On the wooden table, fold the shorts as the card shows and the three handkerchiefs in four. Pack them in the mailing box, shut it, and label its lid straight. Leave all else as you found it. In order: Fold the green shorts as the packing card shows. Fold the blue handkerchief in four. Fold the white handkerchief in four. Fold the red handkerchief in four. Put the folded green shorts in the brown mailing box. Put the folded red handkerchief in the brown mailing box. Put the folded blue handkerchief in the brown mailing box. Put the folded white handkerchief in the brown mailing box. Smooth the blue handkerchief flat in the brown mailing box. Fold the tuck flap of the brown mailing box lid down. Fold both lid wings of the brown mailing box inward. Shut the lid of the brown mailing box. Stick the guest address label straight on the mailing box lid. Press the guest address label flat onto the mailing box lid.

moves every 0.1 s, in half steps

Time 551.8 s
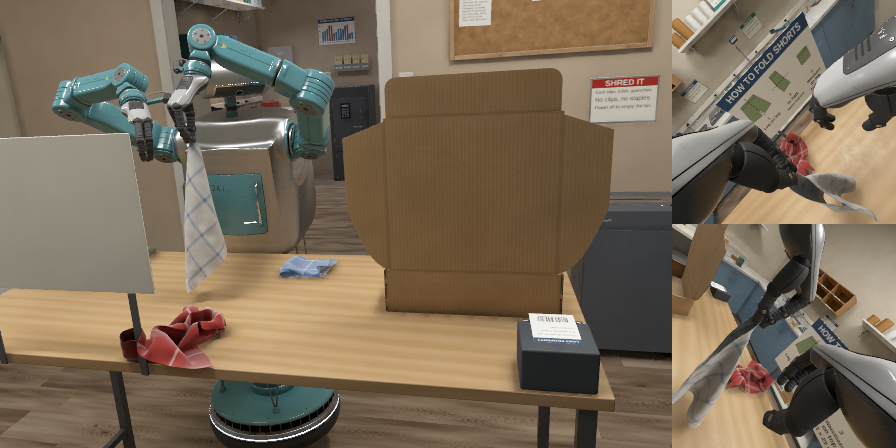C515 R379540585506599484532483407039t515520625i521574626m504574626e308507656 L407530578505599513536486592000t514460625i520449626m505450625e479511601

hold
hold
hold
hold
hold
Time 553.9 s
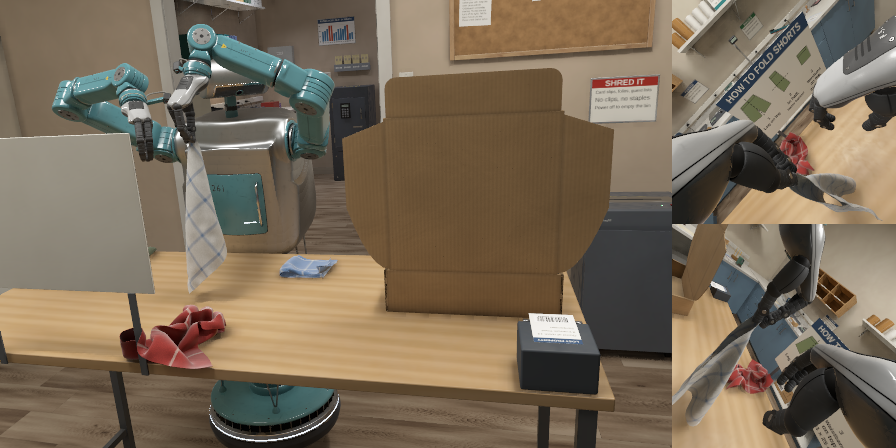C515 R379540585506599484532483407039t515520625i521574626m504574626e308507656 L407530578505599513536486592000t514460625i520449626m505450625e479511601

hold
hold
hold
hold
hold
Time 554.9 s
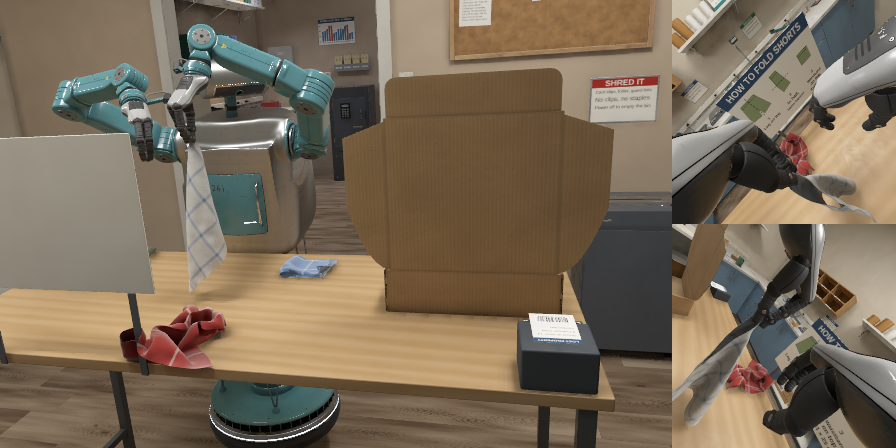C515 R379540585506599484532483407039t515520625i521574626m504574626e308507656 L407530578505599513536486592000t514460625i520449626m505450625e479511601

R490508500498504488500 L501500496500492500500
R478518502498510478500 L503498491500484500500e499486508
R472522503499512472500 L503498491500480500500e500476514
R474520504499512472500 L503496491500480500500e498480512
R474520504499512472500 L505496491500480500500e493490505
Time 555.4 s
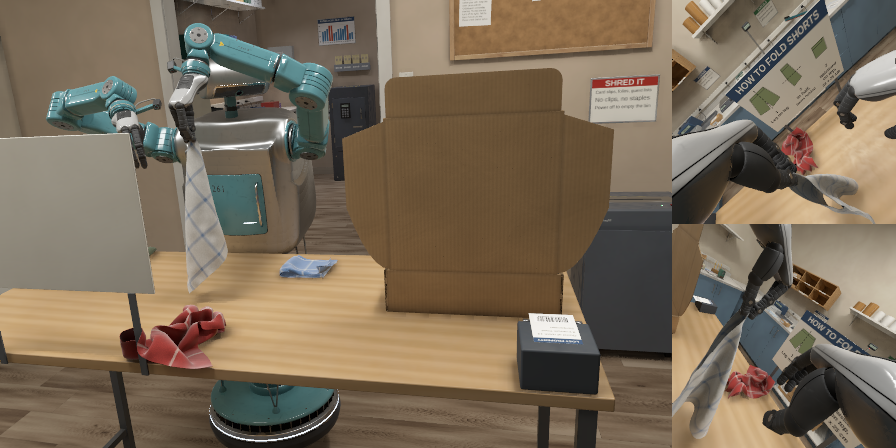C515 R375543586522596482521477405039t515520625i521574626m504574626e300514660 L408529576503599513523486596000t514460625i520449626m505450625e479507603

R474522502500512474500 L505498491500480500500e493484509
R474522502500510474500 L503498491500480500500e498478514
R476522504501510471500 L505498491500480500500e492480511
R474522504499512472500 L505496491500480500500
R474522504499512472500 L504498489500480500500
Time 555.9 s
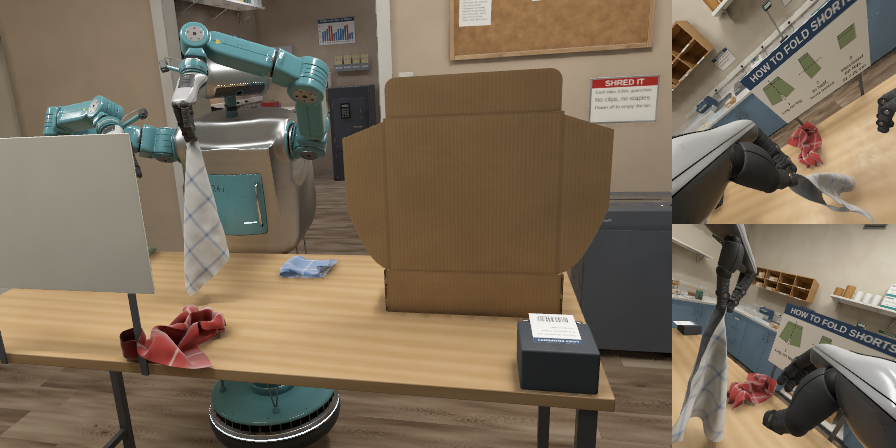C515 R368549587545586478502474403039t515520625i521574626m504574626e291524667 L409528574500599514503486599000t514460625i520449626m505450625e477504605

R474522504500512474500 L502498489500480500500e489486510
R476522504500512474500 L503498491500480498500e490478516
R476524504499510472500 L503496491500480498500e490482514
R478524504499510472500 L503496491500480500500
R486530502502512473500 L505498491500480500500e489488510
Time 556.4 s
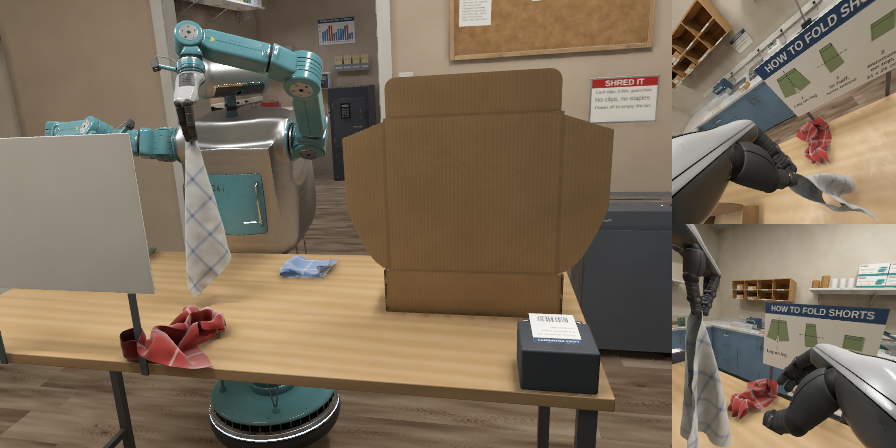C515 R363555587563572472486475404039t515520625i521574626m504574626e285534676 L410528571498599514485486598000t514460625i520449626m505450625e474500608

R498534500502512473500 L505498491500480500500e490484514
R504538501499512472500 L505496491500480500500e488486512
R504538501499512472500 L504496489498478500500
R504538501500512474500 L503498491500480500500
R506540501500512474500 L503500491500480500500e485492509
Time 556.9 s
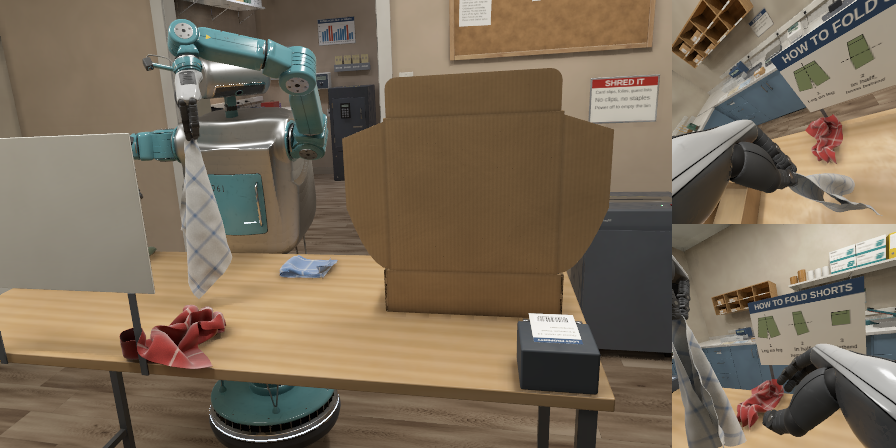C515 R364564587576555465470481406039t515520625i521574626m504574626e284545678 L411527569495599513467486593000t514460625i520449626m505451625e471497610

R507540503499512472500 L503498491500480500500e484486515
R507538503499512472500 L505496491500480500500e484488511
R504538501499512472500 L505496491500480500500
R506540501499510472500 L505498491500480500500
R506540501499510472500 L503500491500480498500
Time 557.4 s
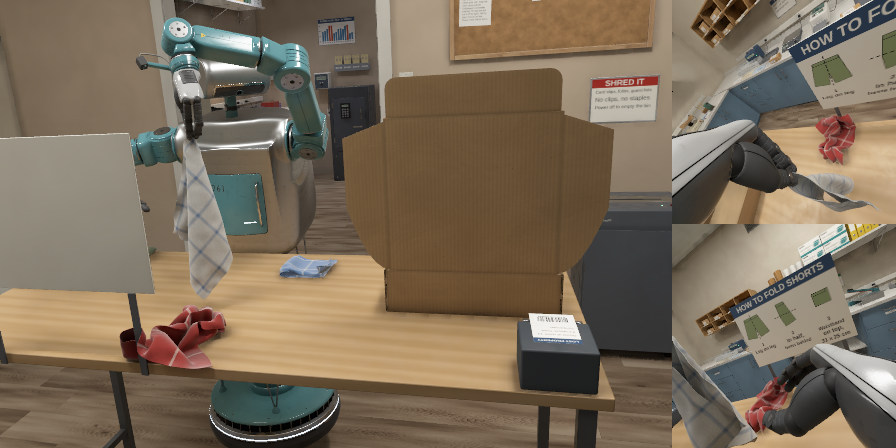C515 R366574587583534457457491410039t515520625i521574626m504574626e284559680 L412526566493599512450486585000t514460625i520449626m505451625e467495612

R507538503500512474500 L503498491500480498500
R509538503500512474500 L503498491500480500500
R508536501500512474500 L505498491500482500500
R504524499499508482500 L503498493500488500500
hold
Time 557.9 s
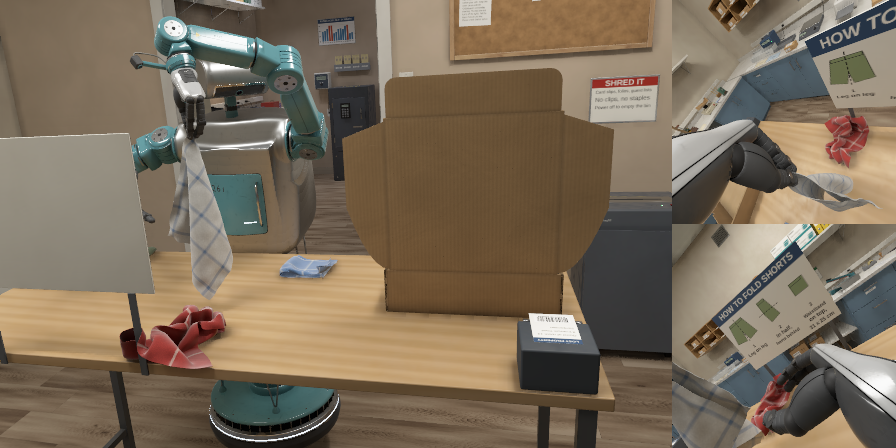C515 R368581588584517449448500414039t515520625i521574626m504574626e288574682 L412526564491599511438486577000t514460625i520449626m505451625e463496612

hold
hold
hold
hold
hold
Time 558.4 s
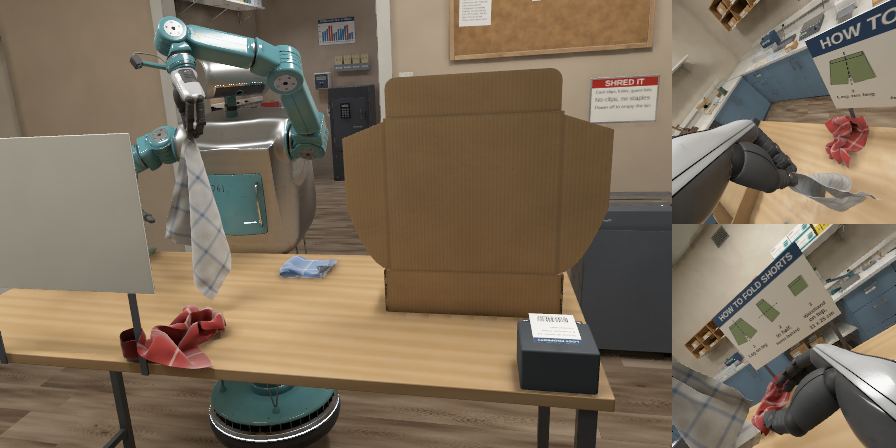C515 R368581588584517449448500414039t515520625i521574626m504574626e288574682 L412526564491599511438486577000t514460625i520449626m505451625e463496612

hold
hold
hold
hold
hold
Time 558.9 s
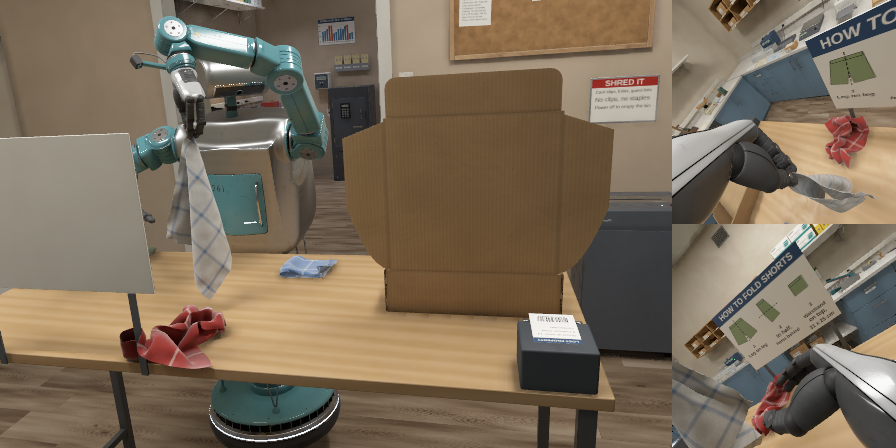C515 R368581588584517449448500414039t515520625i521574626m504574626e288574682 L412526564491599511438486577000t514460625i520449626m505451625e463496612

hold
hold
hold
hold
hold
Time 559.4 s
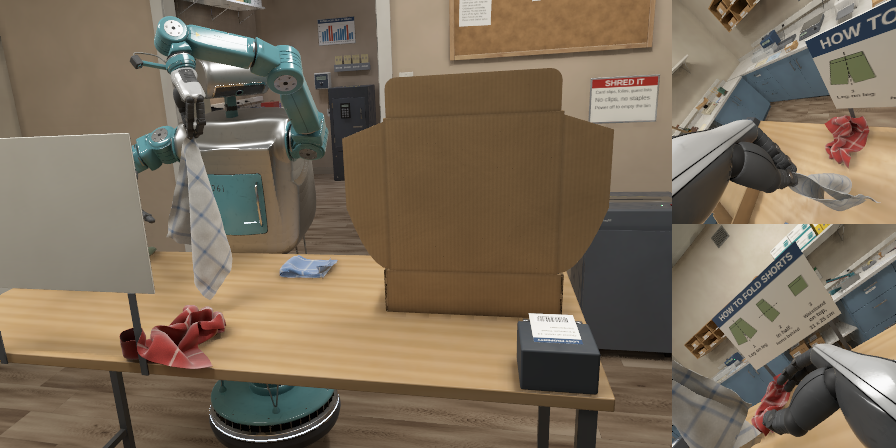C515 R368581588584517449448500414039t515520625i521574626m504574626e288574682 L412526564491599511438486577000t514460625i520449626m505451625e463496612

hold
hold
hold
hold
hold
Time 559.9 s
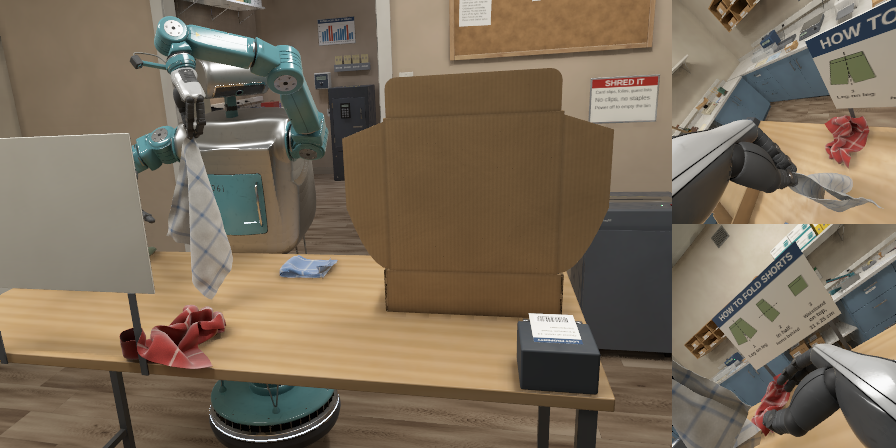C515 R368581588584517449448500414039t515520625i521574626m504574626e288574682 L412526564491599511438486577000t514460625i520449626m505451625e463496612

hold
hold
hold
R511500480500490500500i500499500m500499500e508510485
R524502462500482500500t500501500i500498500m500498500e515514465
R531502452500478500500e517508453
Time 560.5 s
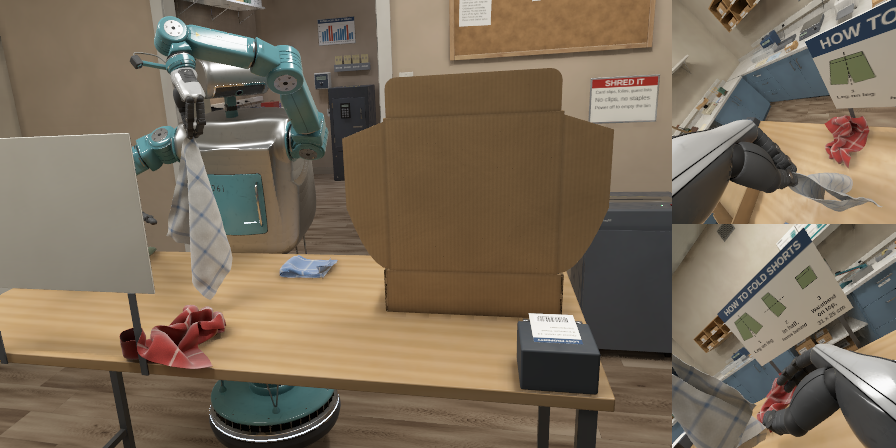C515 R371582583588517456456500410038t515520625i521573626m504573626e289576678 L412526564491599511438486577000t514460625i520449626m505451625e463496612

R529500453500478500500t501502500i500498500m500499500e516498449
R529500453500478500500m500499500
R531502454500480500500
R539504463t500501500
R549508476500496502500
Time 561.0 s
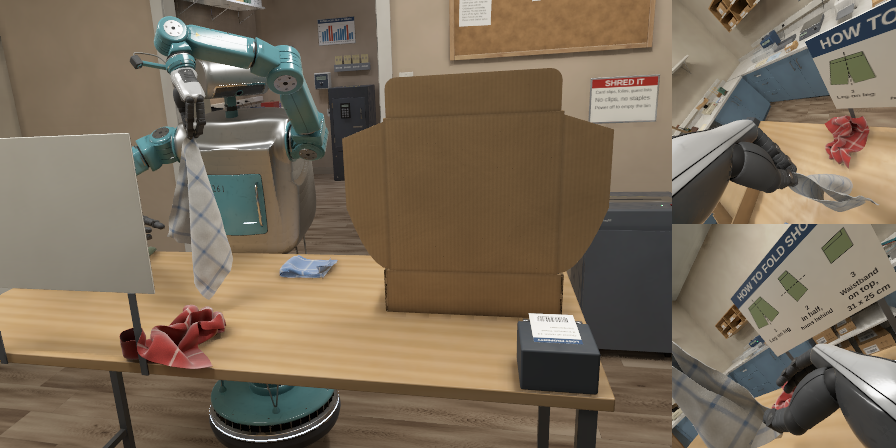C515 R381582572594517471471500404035t515522625i521572626m504572626e294574664 L412526564491599511438486577000t514460625i520449626m505451625e462496612

R554510483
R550510486
R531506491
R512502496
hold
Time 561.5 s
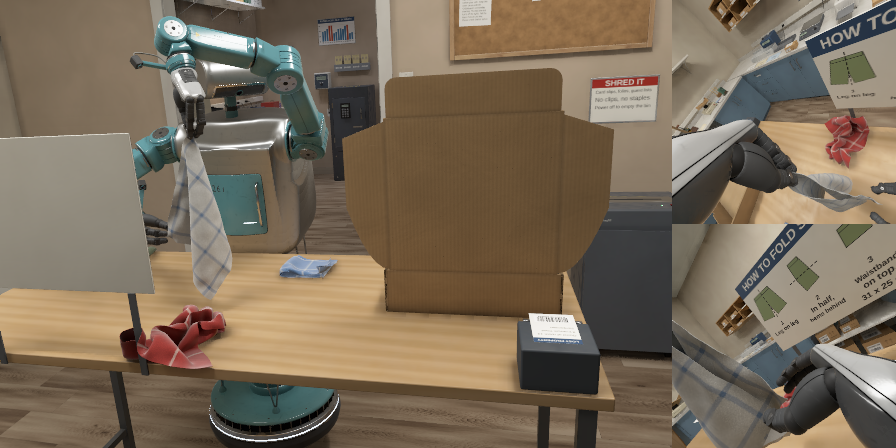C515 R389584570594518471471500404034t515522625i521572626m504572626e300578658 L412526564491599511438486577000t514460625i520449626m505451625e462496612

hold
hold
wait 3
R502500500t500502499i500497499m500499499
R504500499t500507499i500495499m500498499
Rt500505500i500494500m500495500
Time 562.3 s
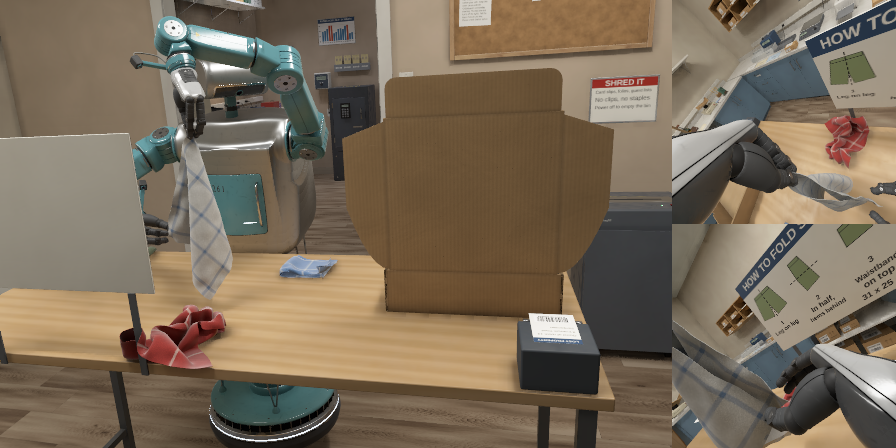C515 R390584570594518471471500404031t515524624i521569625m504571625e301579657 L412526564491599511438486577000t514460625i520449626m505451625e462496612

hold
Rt500502500m500496500
Rt500503499i500498499m500499499
Rt500501500i500500499m500499500
Rt500501500i500497500m500498500
Ri500499500m500501500
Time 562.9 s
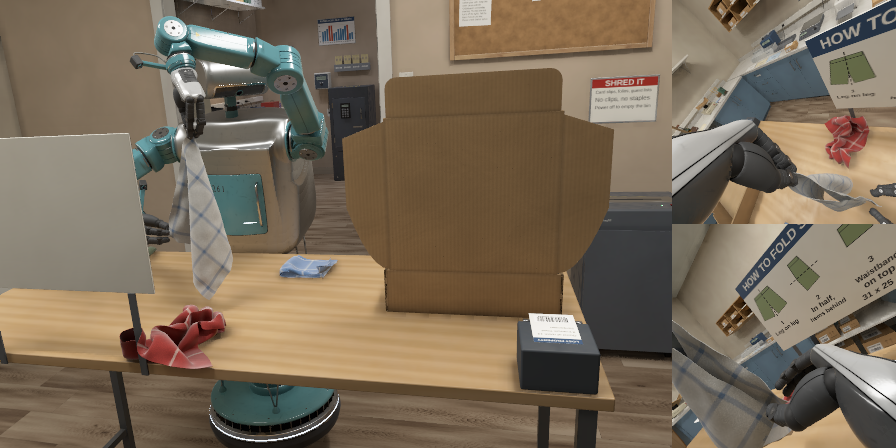C515 R390584569594518471471500404021t515529624i521564625m504566625e301579657 L412526564491599511438486577000t514460625i520449626m505451625e463496612

Rt500505499i500496500m500499500
Rt499500500i500501500
Rt500503500i500498500
Rt500499500i500500501m500499500
Rt500501500i500499500
Rt500505499i500497499m500498500
Rt500503501i500498500m500496501
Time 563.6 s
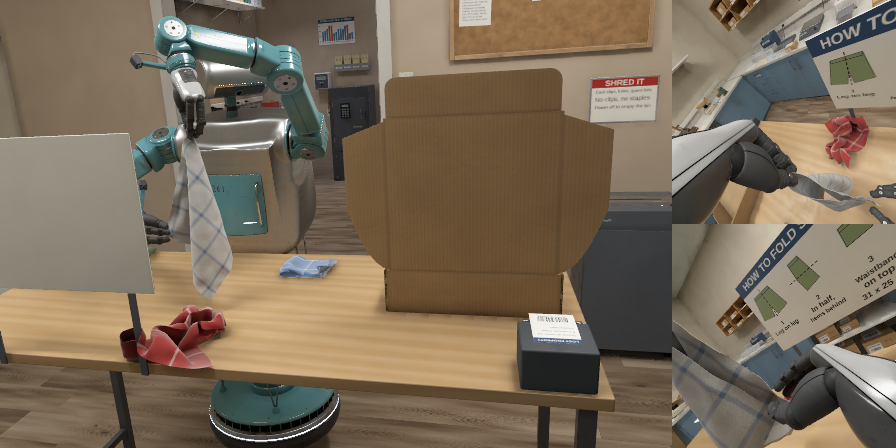C515 R390584569594518471471500404015t515532624i521561625m504564625e301579657 L412526564491599511438486577000t514460625i520449626m505451625e462496612

Ri500498500m500496500
Rt500499500i501500500m500499500
Rt500505498i500496499m500498499
Rt500503500i500498500m500497500
Rt500502500i499500500m500499500
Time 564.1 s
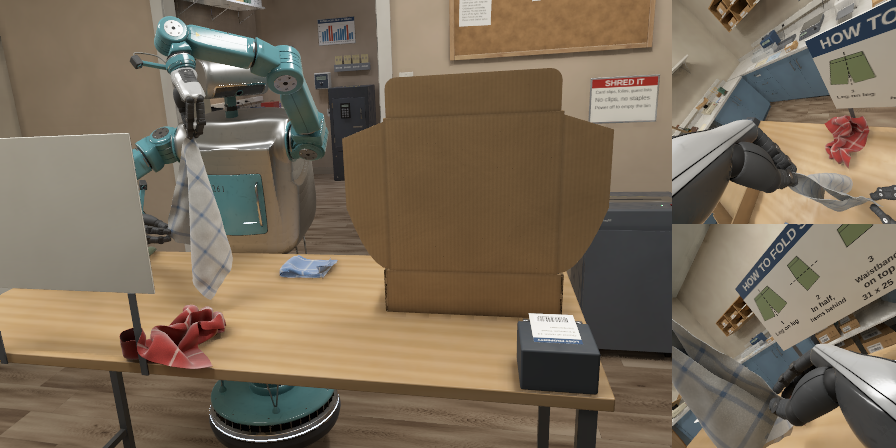C515 R390584569594518471471500404007t515537623i521557625m504560625e301579657 L412526564491599511438486577000t514460625i520449626m505451625e462496612

Rt500504499i500499499m500499499
Rt500499500i500501500m499500500
Rt500502500i500498500m500498500
Rt500505499i500496500m500497500
Rt501508498i500494499m500497499
Rt500498500i500502500m500501500
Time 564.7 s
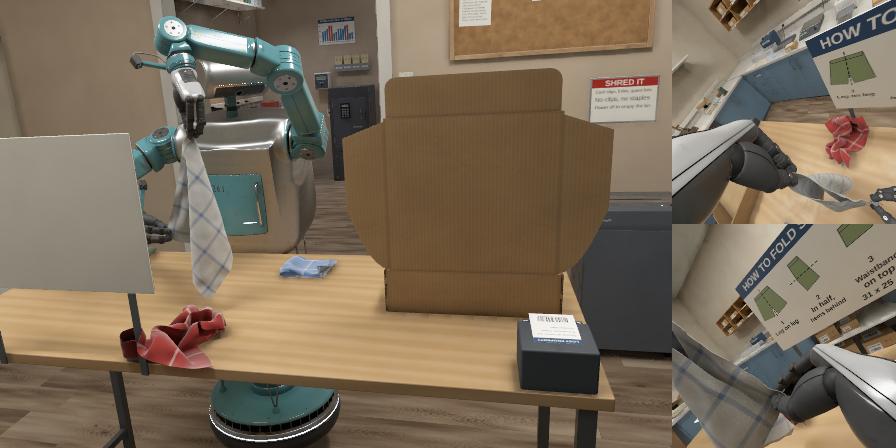C515 R390584569594518471471500404000t515541623i521555625m504557625e301579657 L412526564491599511438486577000t514460625i520449626m505451625e462496612

Rt500501500i500500499m500499500
Rt501504499i500497499m500498500
Rt501507498i500495499
Rm500498499
Rt501506498
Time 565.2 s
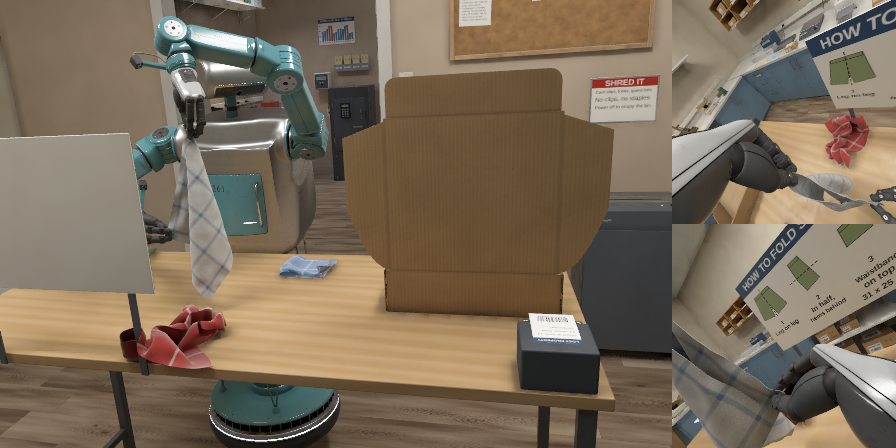C515 R390584569594518471471500404000t515542623i521555624m504555624e301579657 L412526564491599511438486577000t514460625i520449626m505451625e462496612

Ri499496499
Rt501506498m500499500
hold
Ri500495498
hold
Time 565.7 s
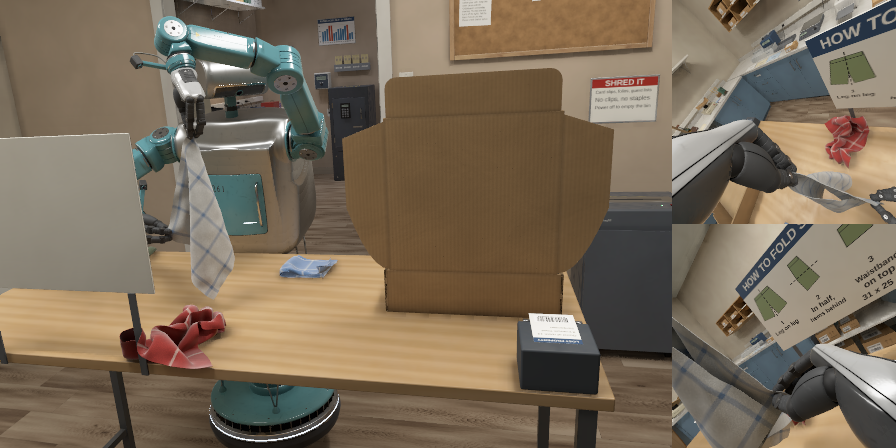C515 R390584569594518471471500404000t514543623i521555625m504555624e301579657 L412526564491599511438486577000t514460625i520449626m505451625e462496612

hold
hold
hold
hold
hold
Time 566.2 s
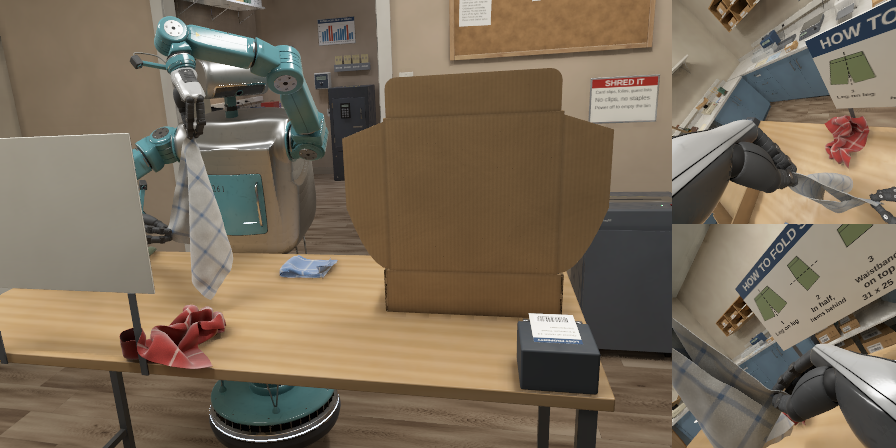C515 R390584569594518471471500404000t514543622i521555625m504555624e301579657 L412526564491599511438486577000t514460625i520449626m505451625e462496612

hold
hold
hold
hold
hold
